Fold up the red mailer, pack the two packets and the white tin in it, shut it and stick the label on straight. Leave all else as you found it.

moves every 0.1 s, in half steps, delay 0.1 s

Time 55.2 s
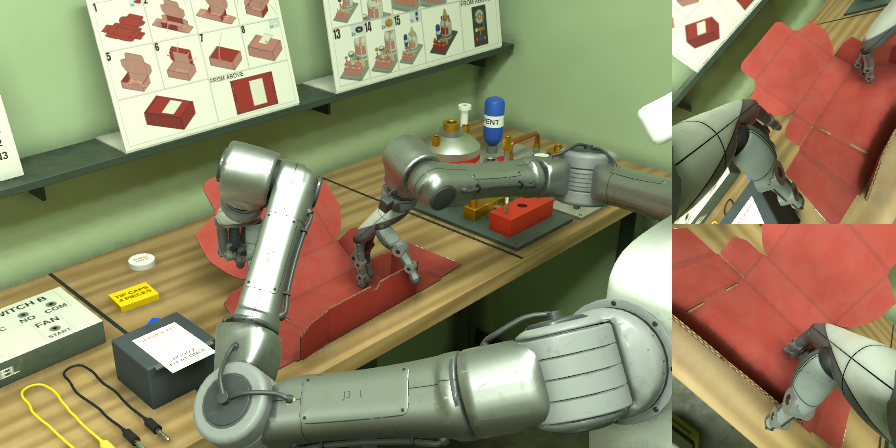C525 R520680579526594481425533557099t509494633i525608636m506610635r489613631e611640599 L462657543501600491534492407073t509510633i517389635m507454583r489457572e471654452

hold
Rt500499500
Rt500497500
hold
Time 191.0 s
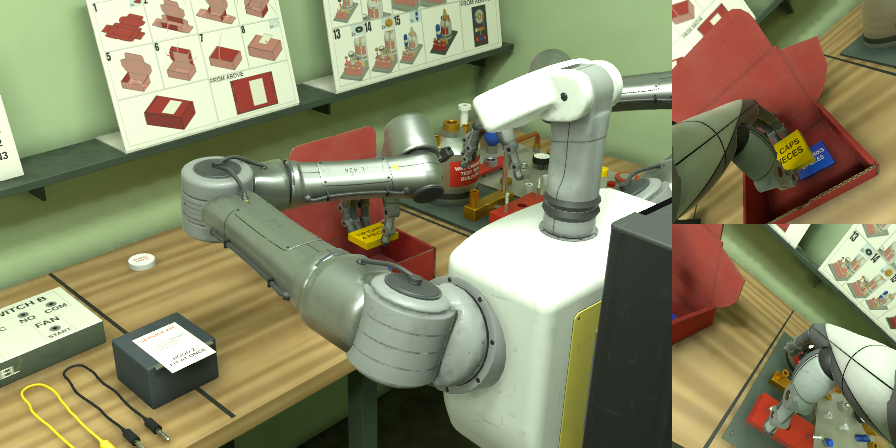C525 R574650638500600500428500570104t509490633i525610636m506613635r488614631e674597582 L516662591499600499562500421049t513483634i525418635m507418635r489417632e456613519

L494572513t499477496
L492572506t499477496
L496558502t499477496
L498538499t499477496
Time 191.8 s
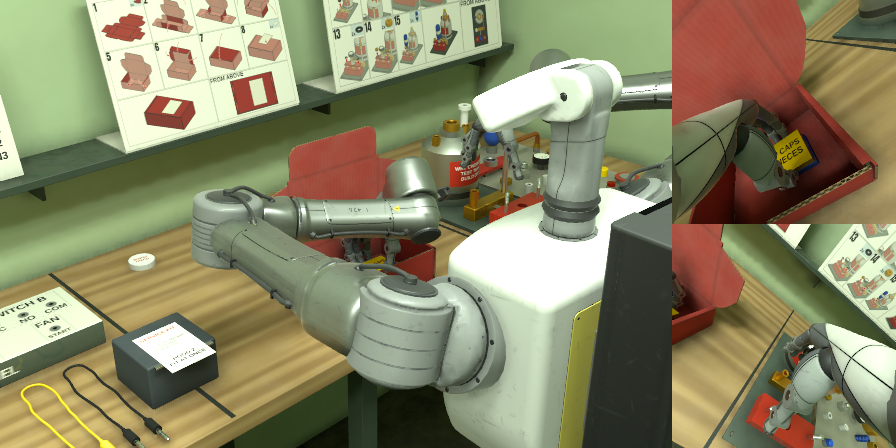C525 R574650638500600500428500570104t509490633i525610636m506613635r488614631e674597582 L515681595500600500562500421049t513483634i525418635m507418636r489417632e458626521

Lt498477496
Lt498478496m500507498
L497498497t498477496
Lt498477496
Lt498477496
Lt498477496
Lt498477496
Lt498477496r500503499
Lt499488498i499506499m500503499r500502500
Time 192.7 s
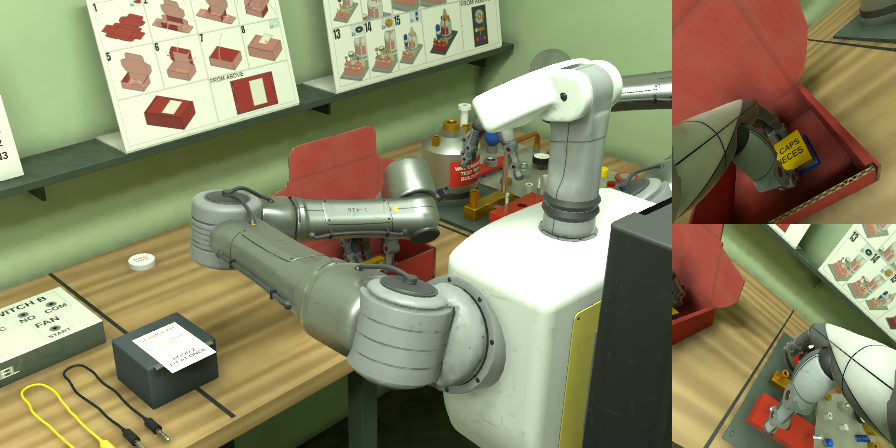C525 R574650638500600500428500570104t509490633i525610636m506613635r488614631e674597582 L515681595500600500562500421049t513483634i525418635m507418635r489417632e458626521

Lt500499500i500500501m500500501r500500501
Lt500501500i500499500m500499500r500499500
hold
Lt500500499i500499499m500499499r500499499
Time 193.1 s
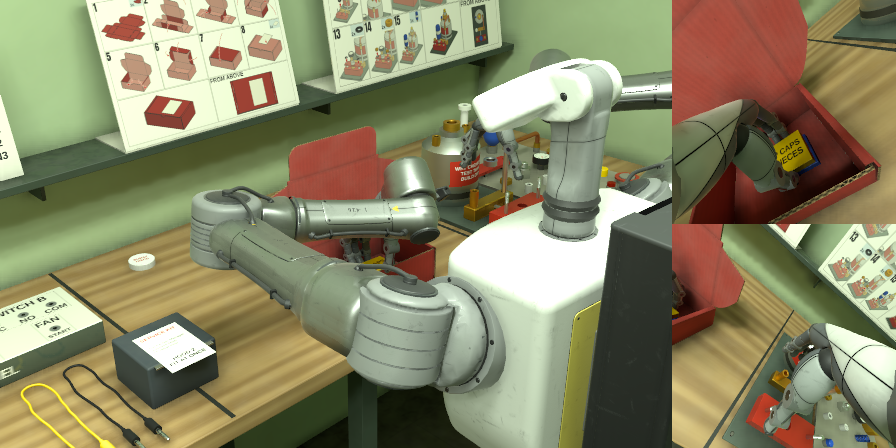C525 R574650638500600500428500570104t509490633i525610636m506613635r488614631e674597582 L515681595500600500562500421053t513486634i525417636m507416636r489416632e458626521

Lt500501500i500499500m500499500r500498500
Lt499504500i500495500m500495500r500495500
Lt499505500i500493500m500493500r500493500
Lt500503500
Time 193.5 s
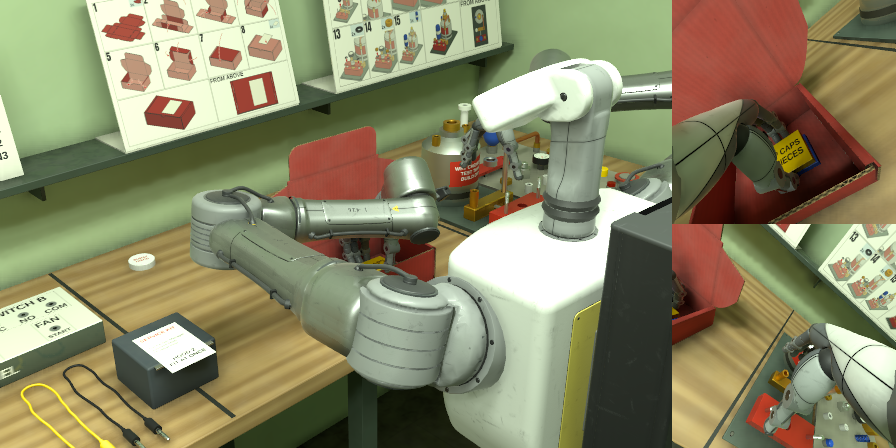C525 R574650638500600500428500570104t509490633i525610636m506613635r488614631e674597582 L515681595500600500562500421059t512488634i525413635m507413635r489412632e458626521

hold
Lt500499500
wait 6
L501496496
L501480496
L502448494
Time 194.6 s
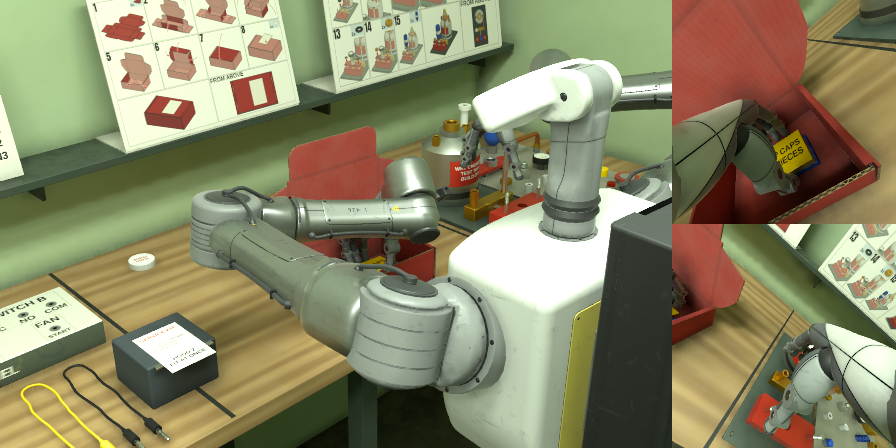C525 R574650638500600500428500570104t509490633i525610636m506613635r488614631e674597582 L515681594500600500562500421065t512489634i525409635m507409635r489409631e458626521

Re497500503 L506424490e503452503
L511412483e506442502
L502420473t499503500i500497500m500497500r500497500
L481440461500498500500r500496500
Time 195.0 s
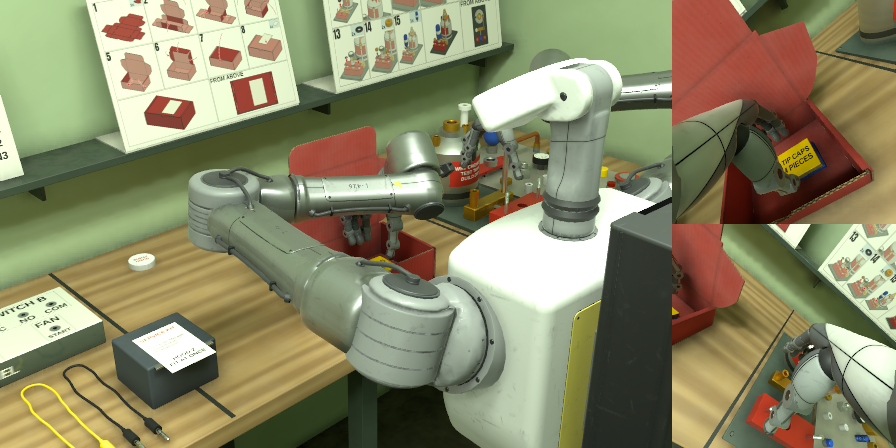C525 R574650638500600500428500570104t509490633i525610636m506613635r488614631e674597582 L516667593500600501562500421065t512489634i525409635m507409635r489408631e458617521

L454462449500496500500r500497500
L431482439497496500500
L416494435497496500500t500501500
L412498434500496500500e430502421
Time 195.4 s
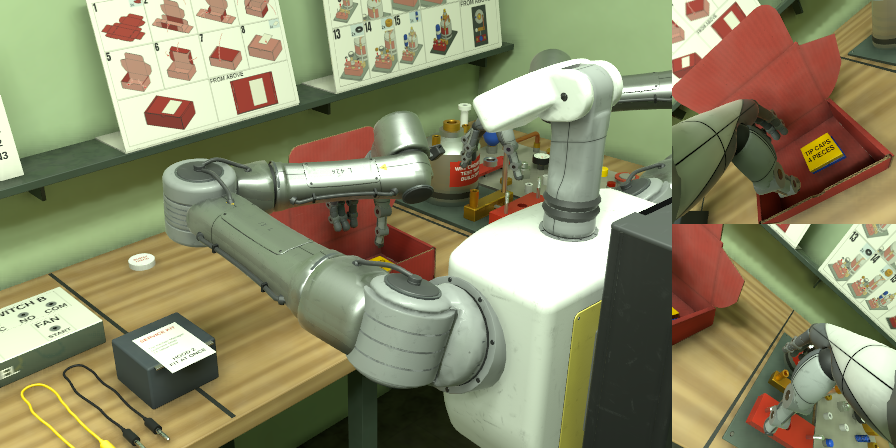C525 R574650638500600500428500570104t509490633i525610636m506613635r488614631e674597582 L508658583500600501563501422070t512492634i525406635m507406635r489405631e449612513

L413500435500494500500e434500416
L415500434497494500500e443502416
L415498434497496500500e448500410
L413500435499496502500e452502405
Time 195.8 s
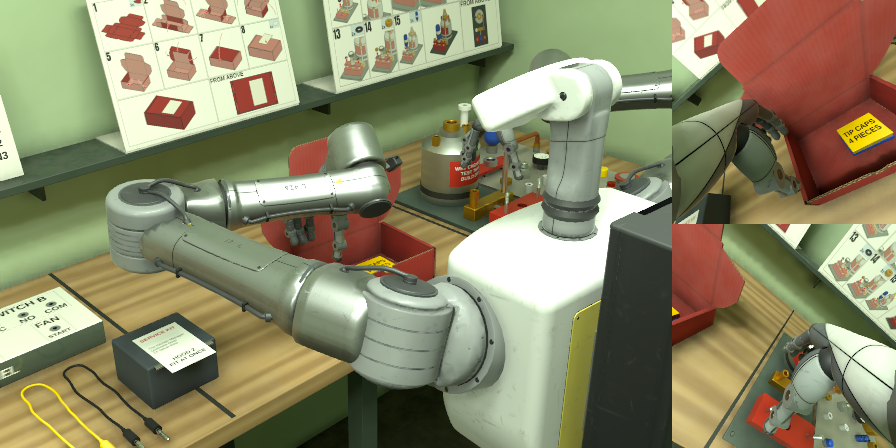C525 R574650638500600500428500570104t509490633i525610636m506613635r488614631e674596582 L489658569500600501566501425071t512493634i525406635m507406635r489405631e435613495

L414500441499494502500e457500404
L416500451
L418500468498494499500
L418502492500494500500
